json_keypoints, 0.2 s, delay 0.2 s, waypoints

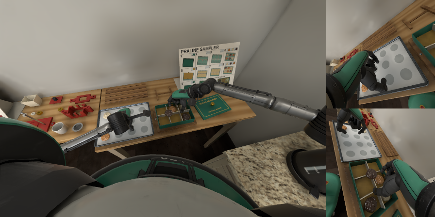R 425 -10 109, -12 7 -99, 44 90 1, 37, tips 15 11 125, 15 82 125, 6 44 74, -10 40 66, -21 39 59. L 313 218 86, 0 -1 -100, -87 -49 1, 34, tips 15 -13 111, 15 -81 111, 6 -43 74, -10 -40 65, -22 -39 59. Base. Head 8 56. Camera 73 10 610, 56 8 -83, 14 -99 0
{"right": {"points": [439.2, -19.1, 227.8, 411.9, -35.7, 108.7, 437.1, 15.3, 109.5], "thumb": [14.7, 11.1, 124.5], "index": [14.9, 82.5, 125.2], "middle": [6.0, 43.6, 74.1], "ring": [-9.9, 40.3, 66.0], "little": [-21.1, 39.3, 59.3]}, "left": {"points": [312.9, 218.6, 205.9, 289.0, 204.4, 86.0, 336.4, 231.1, 85.8], "thumb": [15.3, -12.8, 111.0], "index": [15.1, -81.2, 111.5], "middle": [6.2, -43.3, 73.8], "ring": [-9.7, -39.7, 65.4], "little": [-21.6, -38.5, 59.1]}, "base": [0.0, 0.0, 0.000], "head": [0.139, 0.971]}

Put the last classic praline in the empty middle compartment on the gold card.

{"right": {"points": [437.7, -19.6, 229.0, 412.0, -36.4, 109.7, 437.1, 14.1, 110.5], "thumb": [14.8, 11.1, 124.5], "index": [14.9, 82.7, 125.2], "middle": [6.0, 43.7, 73.6], "ring": [-10.0, 40.5, 64.5], "little": [-21.5, 39.4, 58.7]}, "left": {"points": [283.9, 284.1, 195.9, 264.7, 264.4, 76.0, 301.7, 304.1, 75.8], "thumb": [15.5, -13.4, 110.5], "index": [15.3, -81.1, 111.2], "middle": [6.2, -43.4, 73.5], "ring": [-9.7, -39.5, 64.9], "little": [-21.4, -38.5, 59.1]}, "base": [0.4, -0.5, 0.000]}
